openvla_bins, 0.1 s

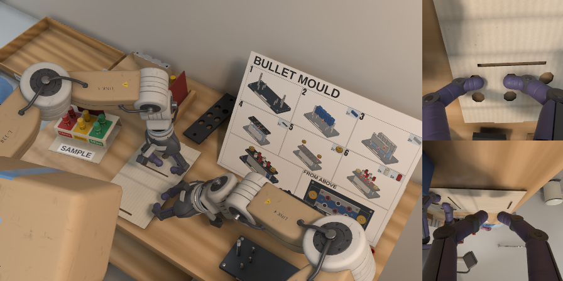R -110 138 1118, -62 14 77, -51 68 -53, 12, tips 0 -15 146, 0 14 147. L -110 72 1247, 3 63 78, -86 -38 34, 24, tips 0 21 130, 0 -19 130. Base. Camera 1009, -3 -63 -77

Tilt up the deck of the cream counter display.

126 130 132 128 127 127 25 128 128 128 128 128 128 128 128 128 128 128 128 17 128 128 128 128 128 128 128 128 128
